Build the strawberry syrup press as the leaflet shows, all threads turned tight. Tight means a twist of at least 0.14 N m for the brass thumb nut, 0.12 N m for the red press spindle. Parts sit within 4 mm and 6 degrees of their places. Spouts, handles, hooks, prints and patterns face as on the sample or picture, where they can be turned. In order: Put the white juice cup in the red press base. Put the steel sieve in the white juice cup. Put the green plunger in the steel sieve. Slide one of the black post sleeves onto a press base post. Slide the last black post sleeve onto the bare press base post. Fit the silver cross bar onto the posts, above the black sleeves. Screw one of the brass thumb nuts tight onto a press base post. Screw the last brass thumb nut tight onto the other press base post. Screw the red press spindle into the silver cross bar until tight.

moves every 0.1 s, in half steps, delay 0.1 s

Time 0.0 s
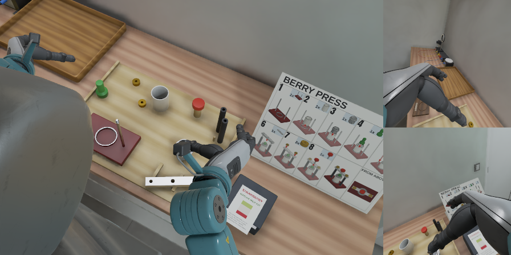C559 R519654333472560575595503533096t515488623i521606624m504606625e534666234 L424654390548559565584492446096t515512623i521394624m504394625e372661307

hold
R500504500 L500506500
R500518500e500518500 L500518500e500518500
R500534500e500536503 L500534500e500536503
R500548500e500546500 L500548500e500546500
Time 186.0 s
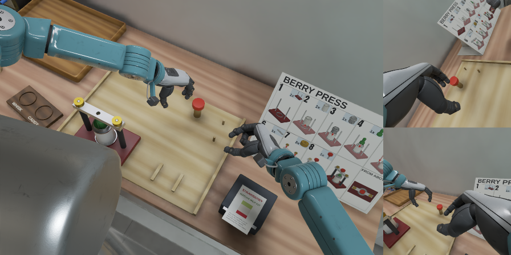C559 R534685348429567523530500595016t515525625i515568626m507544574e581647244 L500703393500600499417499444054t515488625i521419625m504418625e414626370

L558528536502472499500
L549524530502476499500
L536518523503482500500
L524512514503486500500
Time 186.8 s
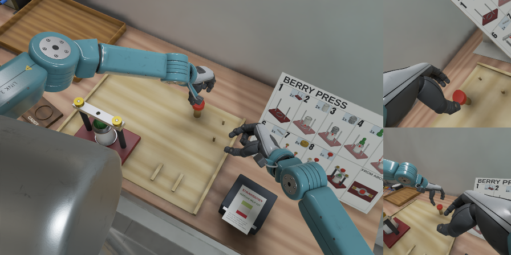C559 R534685348429567523530500595016t515525625i515568626m507544574e581647244 L517710402500600500436500423054t515488625i521419625m504418625e436634362

hold
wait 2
L500512500
L500526500
L500540500
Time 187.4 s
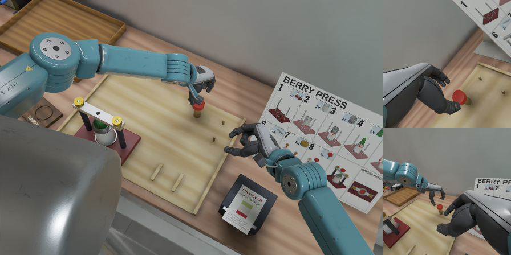C559 R534685348429567523530500595016t515525625i515568626m507544574e581647244 L516711402500600500436500423054t515488625i521419625m504418625e437635362

L502546499
L502540499
L500528500
L500514500
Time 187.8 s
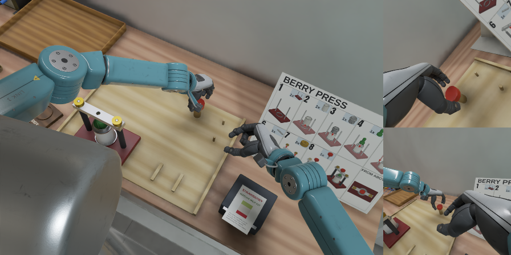C559 R534685348429567523530500595016t515525625i515568626m507544574e581647244 L517720402500600500436499423054t515488625i521419625m504418625e440642359

L500506500
hold
Lt500496500i500503500m500503500
Lt500494500i500505500m500505500
Lt500494500i500505500m500505500
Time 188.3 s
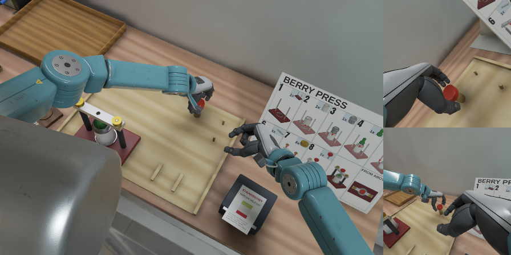C559 R534685348429567523530500595016t515525625i515568626m507544574e581647244 L517722402500600500436500423052t515486625i521420625m504420625e440642358

Lt500495500i500505500m500505500
Lt500496500i500505500m500505500
Lt500496500i500505500m500505500
Lt500496500i500505500m500505500
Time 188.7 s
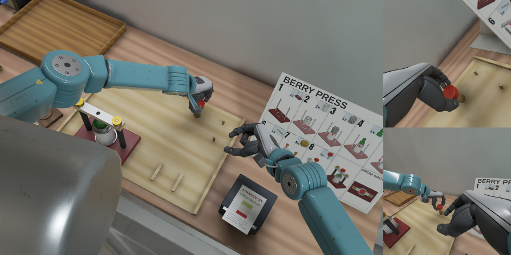C559 R534685348429567523530500595016t515525625i515568626m507544574e581647244 L517722402500600500436500423040t515481625i521426625m504425625e440642358

Lt500495500i500505500m500505500
Lt500499500i500501500m500501500
Lt500495499i500502500
Lt500491498i500504499m500502499
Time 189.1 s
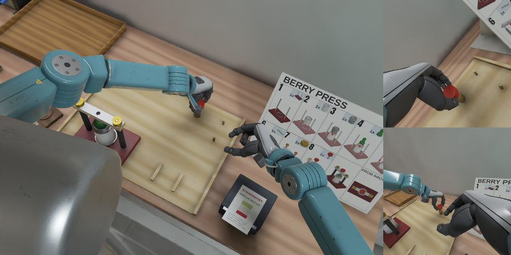C559 R534685348429567523530500595016t515525625i515568626m507544574e581647244 L517722402500600500436500423035t516479625i521429626m504429626e440642358

Lt500488497i500506498
Lt500490498i500507498m500504499
Lt501489498i500508499m500506499
hold
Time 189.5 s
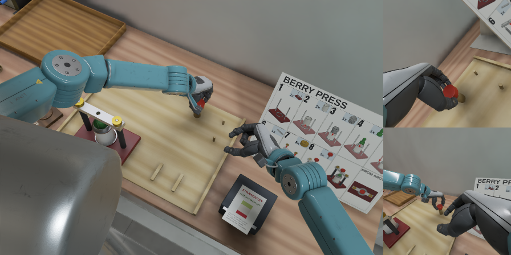C559 R534685348429567523530500595016t515525625i515568626m507544574e581647244 L517722402500600500436500423033t515477624i521429625m504429626e440642358

hold
hold
hold
L500482500
L500464500e490470516
